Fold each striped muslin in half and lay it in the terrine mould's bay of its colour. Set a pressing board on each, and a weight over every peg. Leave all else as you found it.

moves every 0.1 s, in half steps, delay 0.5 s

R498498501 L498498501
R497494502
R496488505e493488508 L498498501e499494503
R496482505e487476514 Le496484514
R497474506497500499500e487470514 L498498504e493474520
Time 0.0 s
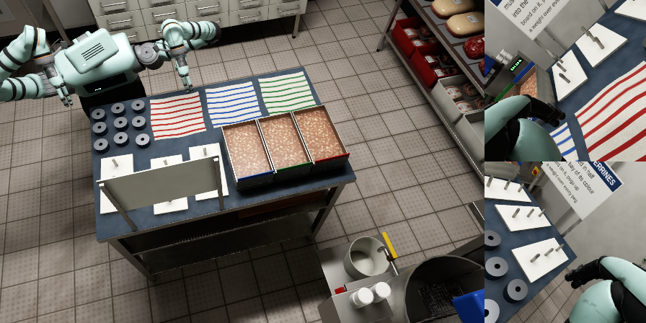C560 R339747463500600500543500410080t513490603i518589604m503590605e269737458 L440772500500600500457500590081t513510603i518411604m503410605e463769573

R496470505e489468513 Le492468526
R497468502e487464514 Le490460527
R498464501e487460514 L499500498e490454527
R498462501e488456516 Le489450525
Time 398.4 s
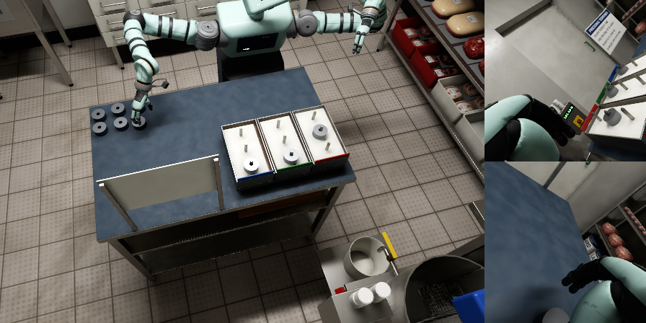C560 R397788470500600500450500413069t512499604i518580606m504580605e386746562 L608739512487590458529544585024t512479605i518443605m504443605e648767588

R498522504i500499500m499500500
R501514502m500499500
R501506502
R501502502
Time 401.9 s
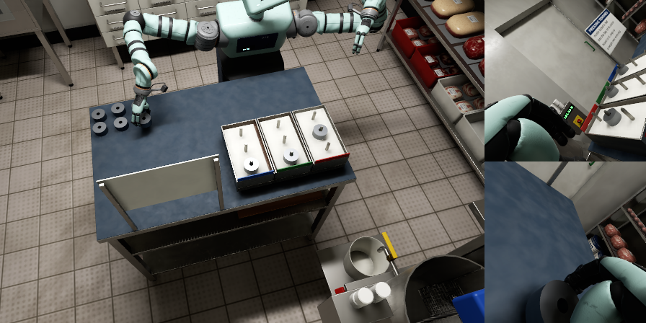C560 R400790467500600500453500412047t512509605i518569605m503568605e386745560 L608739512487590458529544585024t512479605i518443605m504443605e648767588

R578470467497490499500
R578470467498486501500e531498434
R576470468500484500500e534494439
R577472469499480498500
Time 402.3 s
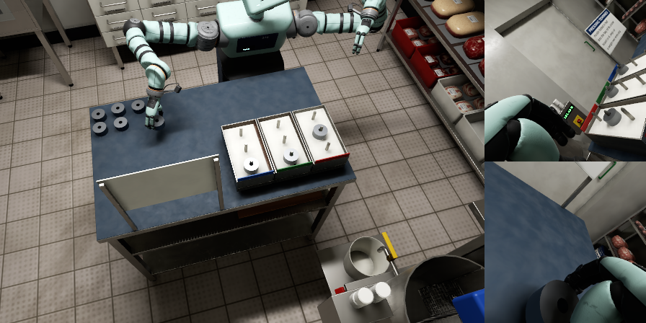C560 R416784459500600501459501409047t512509605i518569605m503568605e388746548 L608739512487590458528544585024t512479605i518443605m504443605e648767588

R577474469499478498500
R575474470498476501500
R575474470498472501500
R575474470499472498500
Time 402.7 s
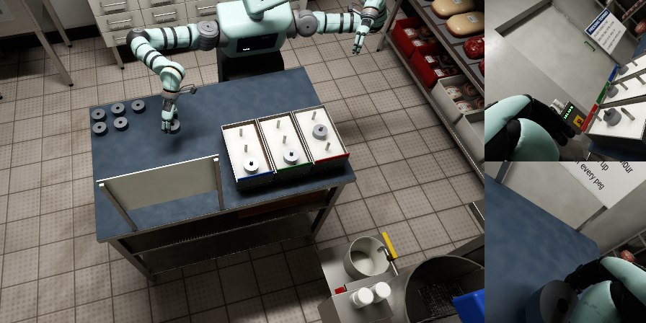C560 R436778450500600501469501405047t512509605i518569605m503568605e396746530 L608739512487590458528544585024t512479605i518443605m504443605e648767588

R575474470499472498500
R575476470499472498500
R576478475497472499500
R573480479497472499500
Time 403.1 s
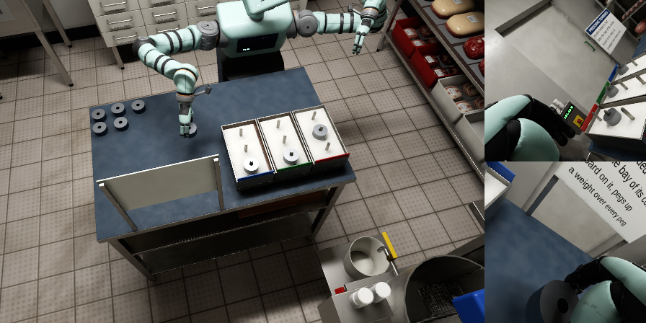C560 R453774442499600501488501401047t512509605i518569605m503568605e404745518 L608739512487590458528544585024t512479605i518443605m504443605e648767588

R570482485499472498500
R568484491500474500500
R568488498498474501500e546500476
R566490503497472499500e544500477
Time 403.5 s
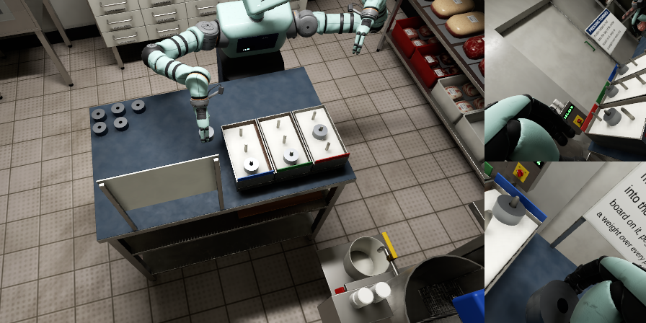C560 R470770435500600501510501401047t512509605i518569605m503568605e415745508 L608740512487590458528544585024t512479605i518443605m504443605e648767588

R564490507499472498500e543508478
R565494509499472498500e542508481
R565494509499472498500
R563494510500472500500
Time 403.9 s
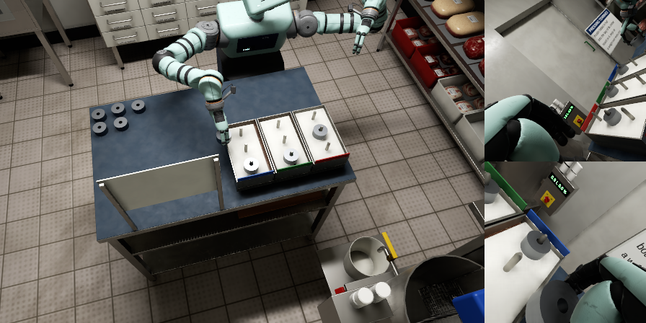C560 R486768432499600501531501405047t512509605i518569605m503568605e426746502 L608740512487590458528544585024t512479605i518443605m504443605e648767588

R562496511500472500500
R563494510499474498500
R562494511499476498500
R560494512499476498500
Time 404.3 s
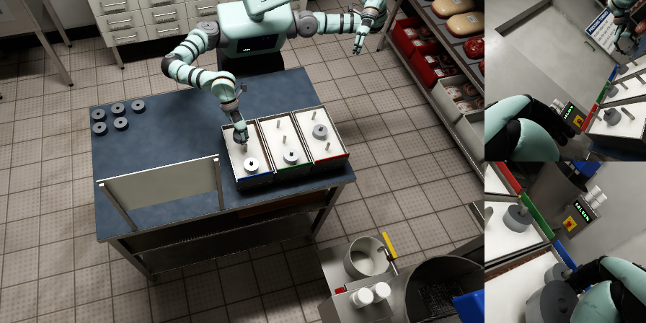C560 R501767433500600500551500414047t512509605i518569605m503568605e434746498 L608739512487590458528544585024t512479605i518443605m504443605e648767588

R555494512499478498500
R553496511500482500500
R549498509500484500500
R546498508499486498500
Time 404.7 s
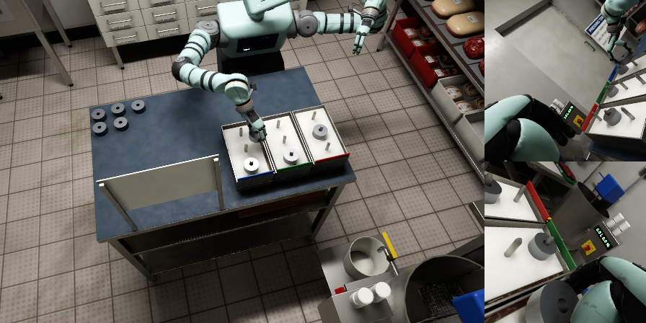C560 R516768434499600500567501426047t512509605i518569605m503568605e445748495 L608740512487590458528544585024t512479605i518443605m504443605e648767588

R543498510499488498500
R537498511499490498500
R528496509499494498500
R520496507500496500500
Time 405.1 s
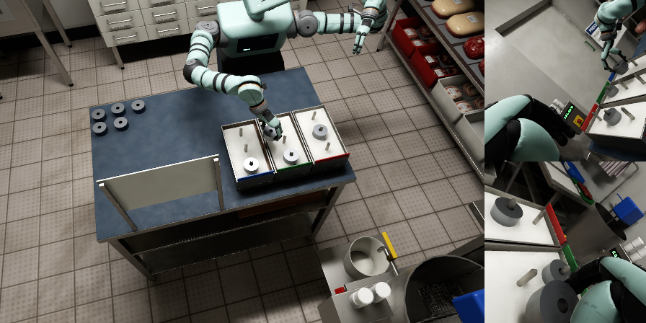C560 R527768436499600501577501436047t512509605i518569605m503568605e453749493 L608740512487590458528544585024t512479605i518443605m504443605e648767588

R513496506500496500500
R507494505
hold
hold
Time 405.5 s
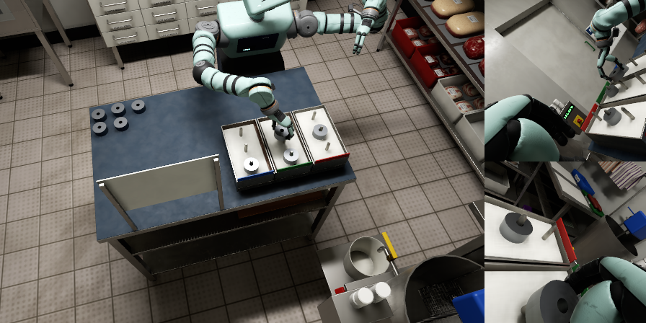C560 R537769437500600500582500443047t512509605i518569605m503568605e462750493 L608740512487590458528544585024t512479605i518443605m504443605e648767588

hold
hold
hold
R494494506
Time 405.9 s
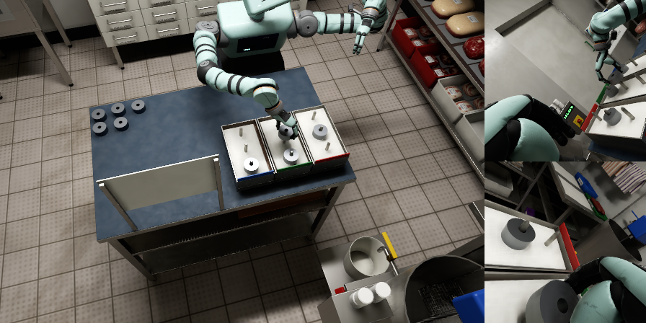C560 R540769438500600500583500445047t512509605i518569605m503568605e466750493 L608740512487590458528544585024t512479605i518443605m504443605e648767588

hold
hold
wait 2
R498494504499498498500
R497496502
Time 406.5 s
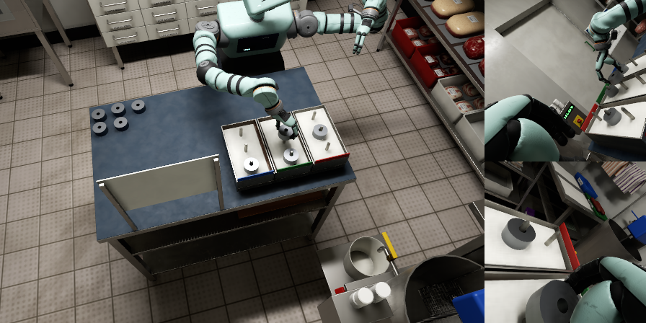C560 R539769438500600500583500445047t512509605i518569605m503568605e466750493 L608740512487590458528544585024t512479605i518443605m504443605e648767588

R498500501501500497500
R498504501501500497500
R497504502
R498504504499500498500
R498504504
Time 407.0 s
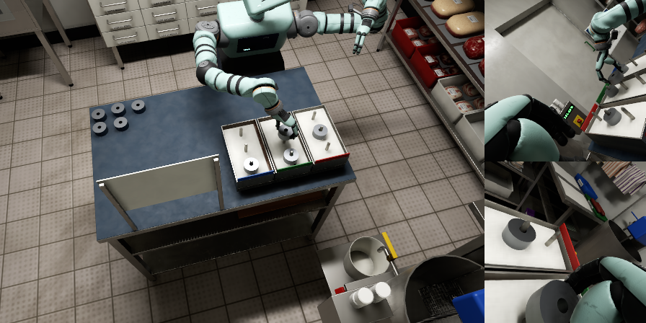C560 R539770438500600500584500446047t512509605i518569605m503568605e465750493 L608740512487590458528544585024t512479605i518443605m504443605e648767588

R496504505
R496504505
R498504504
R498506504
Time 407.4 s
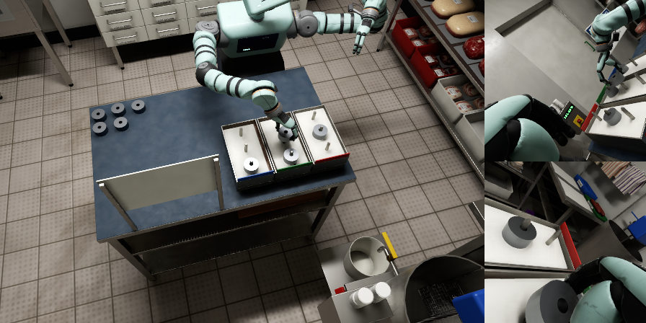C560 R540771437502600500584499445047t512509605i518569605m503568605e465751493 L608740512487590458528544585024t512479605i518443605m504443605e648767588

R498506504
R497504502
R497504502
R498504504
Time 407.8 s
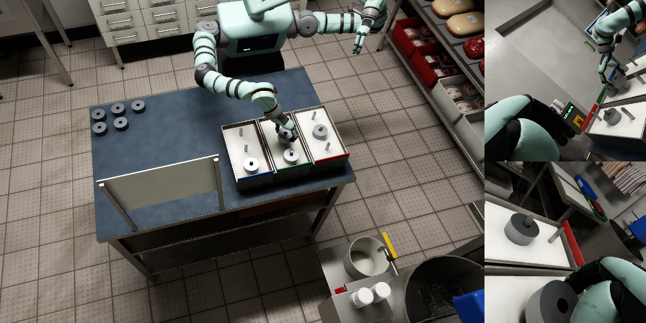C560 R540774437502600500584498446047t512509605i518569605m503568605e463753492 L608740512487590458528544585024t512479605i518443605m504443605e648767588

R496504505
R496504505
R498504504
R497504502e504502500
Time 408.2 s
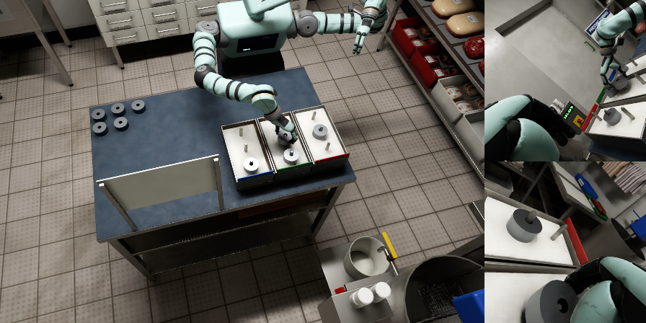C560 R540777437502600500584498446047t512509605i518569605m503568605e463755492 L608740512487590458528544585024t512479605i518443605m504443605e648767588

R497504502e503502501
R498504504e504504500
R498504504
R498504504t504531492
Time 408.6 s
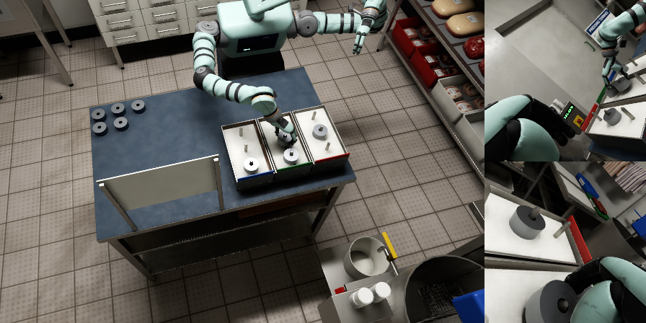C560 R540779437502600500584498446047t512509605i518569605m503568605e462756492 L608740512487590458528544585024t512479605i518443605m504443605e648767588

R498504504
R498502504
R496500505
hold
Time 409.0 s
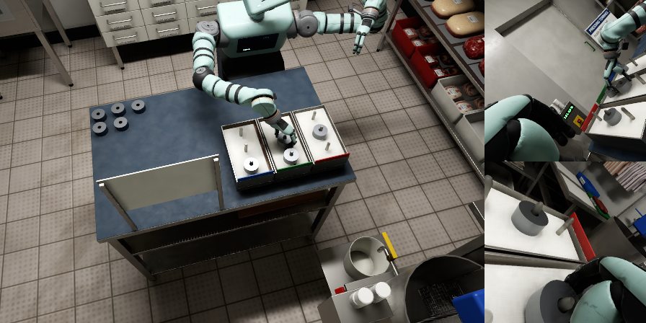C560 R540782437502600500584499445047t512509605i518569605m503568605e461757492 L608740512487590458528544585024t512479605i518443605m504443605e648767588

R497494502
hold
hold
hold
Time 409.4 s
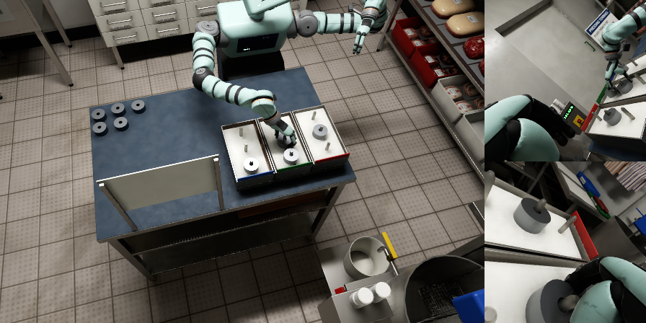C560 R540783438502600500584498446047t513509604i518570605m503569605e461757491 L608740512487590458528544585024t512479605i518443605m504443605e648767588

Rt501531493
hold
hold
R497496502
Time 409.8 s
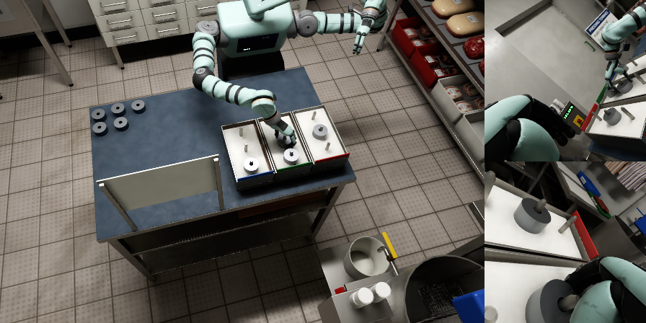C560 R540783437502600501584499446047t513509604i518570605m503568605e461757491 L608740512487590458528544585024t512479605i518443605m504443605e648767588

R497500502t501521497i500486498m500493499
Rt500505500i500497500m500498500
Rt500499500i500501500m500501500
Rt501499500i500501500m500501500
Rt501499500i500502500m500502500
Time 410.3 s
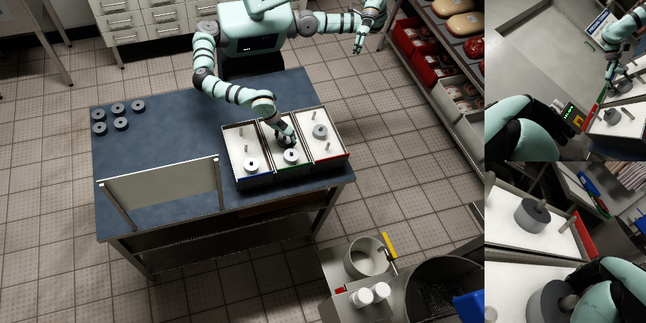C560 R540783437502600500584499446047t512509604i518570605m503569605e461757492 L608740512487590458528544585024t512479605i518443605m504443605e648767588

Rt500498500i500502500m500502500
Rt500493500i500507500m500507500
Rt500494500i500506500m500505500
Rt500497500i500502500
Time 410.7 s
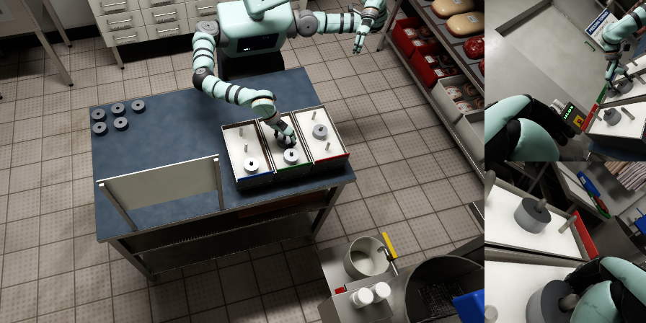C560 R540783437502600500584498446051t512507604i518571605m503570606e461757491 L608740512487590458528544585024t512479605i518443605m504443605e648767588

Rt500501500i500498500
hold
hold
hold
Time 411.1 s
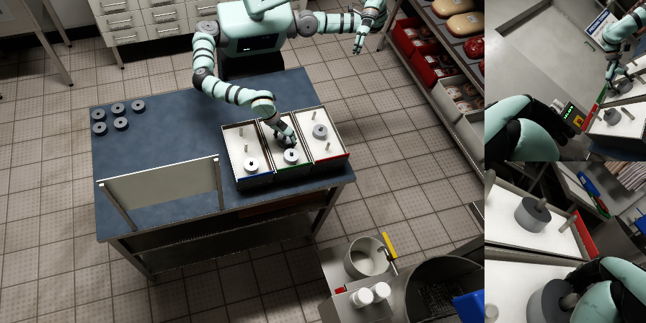C560 R540784437502600500584498446060t512503605i518576606m503575606e461758491 L608740512487590458528544585024t512479605i518443605m504443605e648767588

R498492504
R498486504
R497478502
R498470501i500501500
R499462503
R496458505
R488458503500502500500
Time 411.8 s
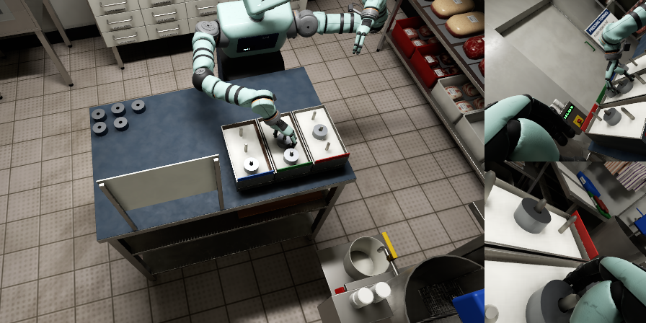C560 R540783438502600500584498446061t513502605i518576606m503576606e461757491 L608740512487590458528544585024t512479605i518443605m504443605e648767588

R476462502500506500500t500499500m500501500
R458470503500514500500
R442478503500520500500i500501500
R424488504500524500500
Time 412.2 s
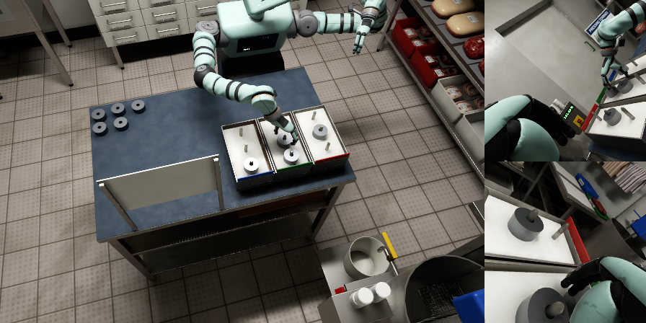C560 R540776438502600500584498446061t513502605i518576606m503576606e463754492 L608740512487590458528544585024t512479605i518443605m504443605e648767588

R412494504501526502500m500501500
R408494505501528502500
R408494505501530502500t500499500i500501500
R410496504501530502500e436490521
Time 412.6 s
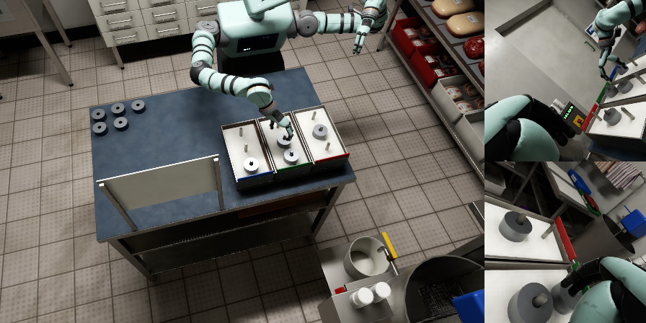C560 R531769438502600500578498437062t512502605i518577606m503577605e456750493 L608740512487590458528544585024t512479605i518443605m504443605e648767588

R410496504501530502500m501501500e437486527
R408494505501530502500e443492526
R408494505501528502500t500499500m500501500e448496525
R410500508501528502500e450496529
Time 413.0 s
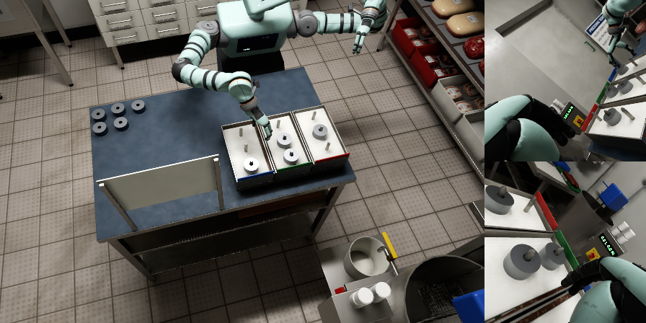C560 R512768438501600500563499422063t512501605i518577606m503577605e438748496 L608740512487590458528544585024t512479605i518443605m504443605e648767588

R412500511501528502500i500501500
R411502517501528502500
R412506523501526502500
R414508527500526500500
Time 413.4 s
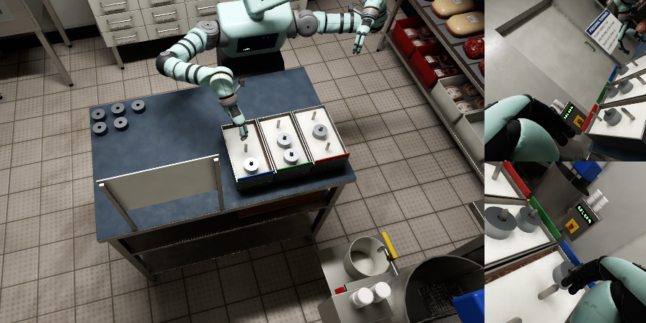C560 R491768439501600500543499410065t512501605i518578606m504578605e424746503 L608740513487590458528544585024t512479605i518443605m504443605e648767588

R415510528500526500500m500501500
R416510530503524501500
R416510530503524501500t500499500
R414512531500526500500
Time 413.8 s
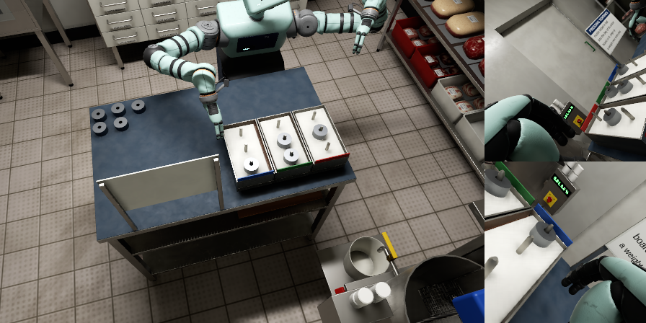C560 R474769441500600500525500403066t512500605i518579606m503578605e414745509 L608740512487590458528544585024t512479605i518443605m504443605e648767588

R414512531500526500500
R415510528501524502500
R415510528501524502500i500501500
R416512527500522500500
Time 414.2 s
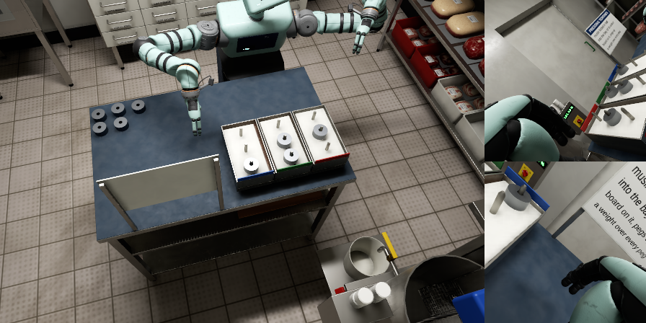C560 R455772448500600500506500400066t512500605i518579606m503579605e402745521 L608739512487590458528544585024t512479605i518443605m504443605e648767588

R415514526500518500500
R413516525501516502500
R413514522501516502500m500501500
R413514522500516500500
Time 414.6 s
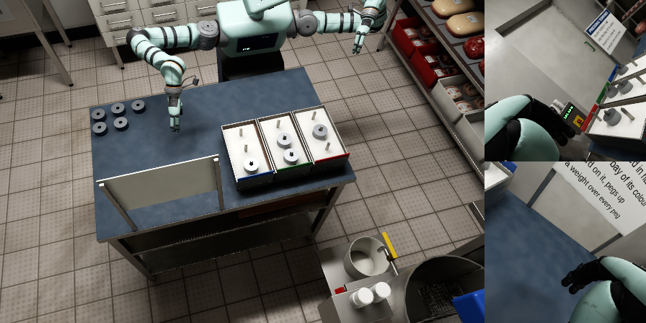C560 R436775454500600500486500401067t512499604i518579606m503579605e394746534 L608739512487590458529544585024t512479605i518443605m504443605e648767588

R413516522500516500500e491506537
R413516522501516502500
R415516521501516502500t500499500i499501500
R415516521500516500500
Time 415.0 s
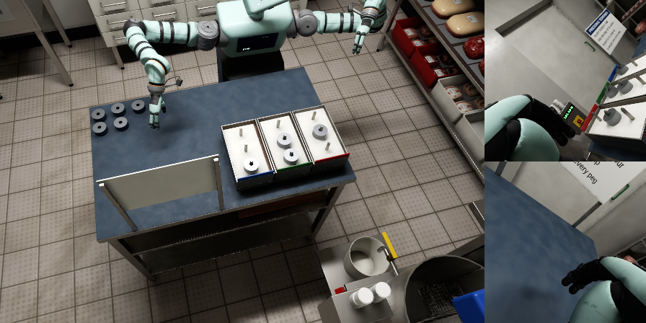C560 R414780460500600500471500404068t512499604i518580606m503579605e388745549 L608739512487590458529544585024t512479605i518443605m504443605e648767588

R418516522500514500500
R424518521499512503500
R434522517499510503500
R451528515500506500500
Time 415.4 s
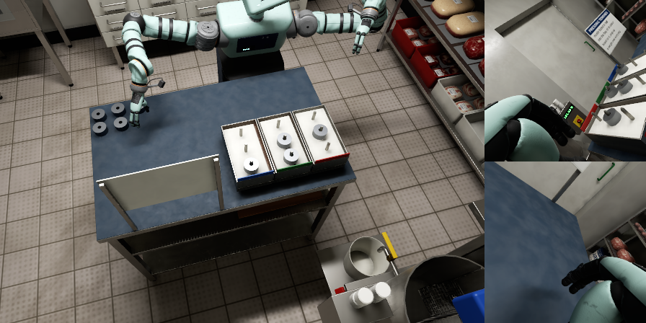C560 R395784464500600500459500409069t512499604i518580606m503580605e386745559 L608739512487590458529544585024t512479605i518443605m504443605e648767588

R465532511t500501500i500499500e497508502
R474532508t501505501i500498500m500499500
R485530506t500501500i500499500
R495526503t500504500i500498500
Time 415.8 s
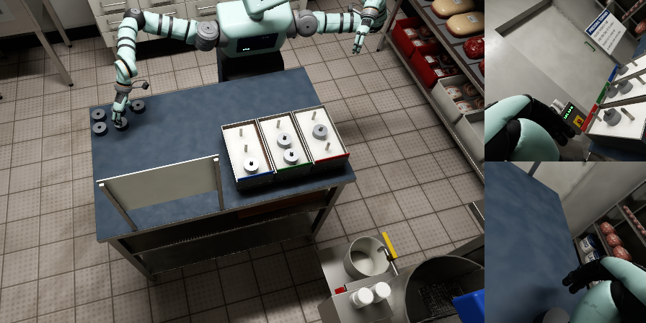C560 R378789468500600500451500413070t512498604i517581606m503580605e386745564 L608739512487590458529544585024t512479605i518443605m504443605e648767588

R499520503t500510501i500495501m500497500
R501514502t500499500i501500500m500500499
R501506502m500501500
Ri500503499
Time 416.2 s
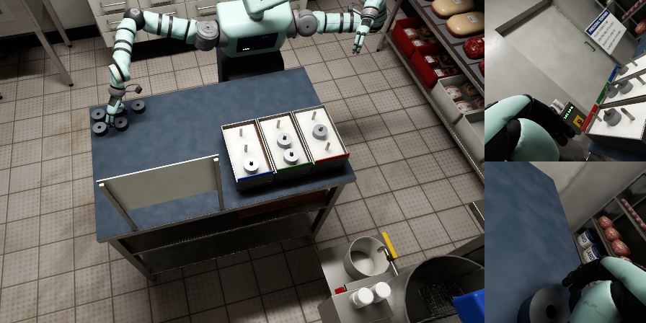C560 R372796470500600500450500413066t513500605i517579606m503580605e386746565 L608739512487590458529544585024t512479605i518443605m504443605e648767588

R499498503
hold
hold
hold
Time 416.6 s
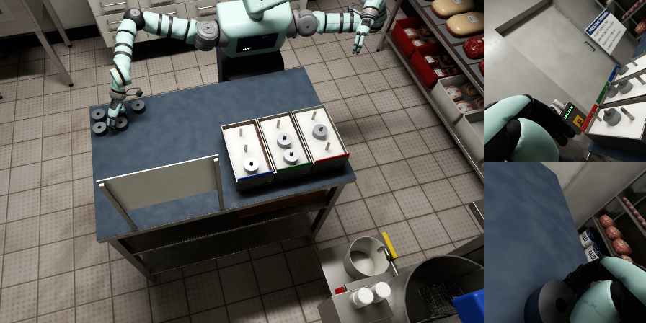C560 R372801470500600500450500413061t513504605i518577606m503578605e386746564 L608739512487590458528544585024t512479605i518443605m504443605e648767588

hold
R503496501
R504496500
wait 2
Rt500501500i500497500m500498500
Rt500506500i500492500m500492500
Rt500510500i500487500m500488500
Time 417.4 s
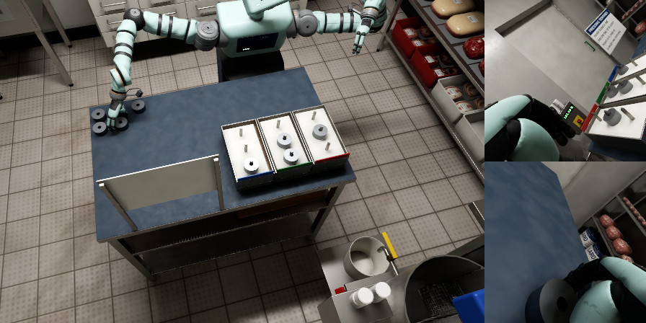C560 R372801470500600500450500413067t512500605i518579605m503580605e386746564 L608739512487590458529544585024t512479605i518443605m504443605e648767588

Rt500510500i500488500m500488500
Rt500509500i501500500m500488500
Rt500502500i500498500m500500499
Rt501515498i500490499m500497498
Rt502527496i499482498m501493498
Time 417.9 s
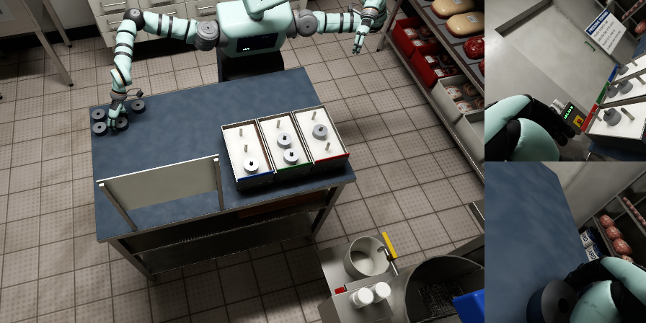C560 R372801470500600500450500413054t513505605i518572605m503572606e386746564 L608739512487590458529544585024t512479605i518443605m504443605e648767588

Rt502530494i499480497m501491498
R501496502t502531493i499478496m501488498
hold
hold
hold
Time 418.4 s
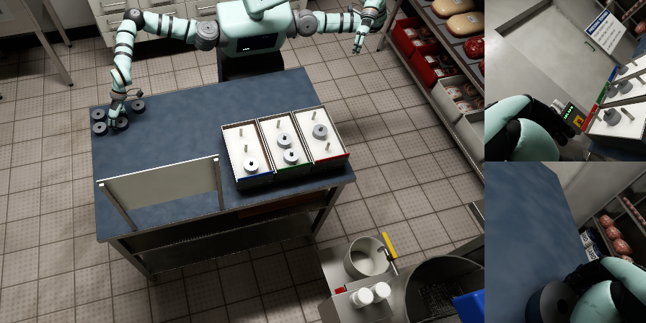C560 R372801470500600500450500413049t513508605i518570605m503569605e386746564 L608739512487590458529544585024t512479605i518443605m504443605e648767588

hold
R501494502
R503490501
R503482501
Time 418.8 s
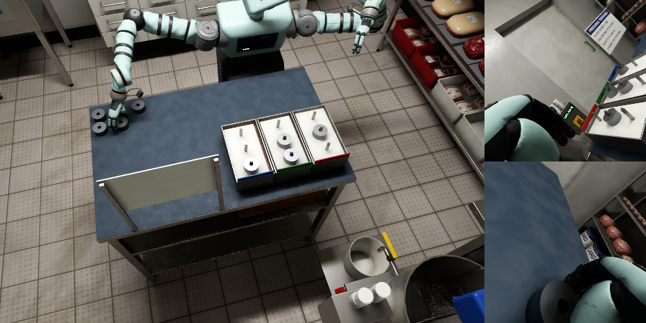C560 R372801470500600500450500413047t512509605i518569605m503568605e386746564 L608739512487590458529544585024t512479605i518443605m504443605e648767588

R505472501
R513464499
R524460498500498500500
R538460494500496500500
R550460490498494501500
R562464487498494501500
R574466488500492500500
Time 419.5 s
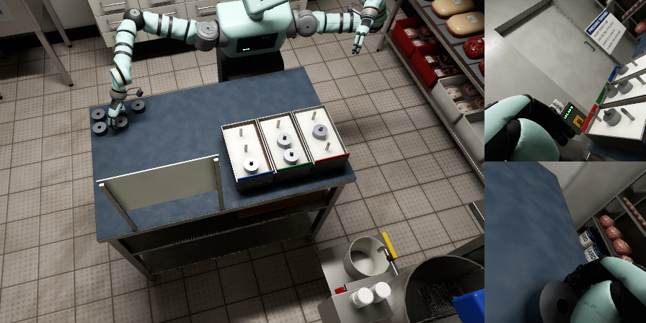C560 R373799469500600500450500413047t512509605i518569605m503568605e386746564 L608739512487590458529544585024t512479605i518443605m504443605e648767588

R580468486500490500500e501506469
R582470485499490498500e502506464
R582470485499490498500t504531493e505504460
R584470486500490500500
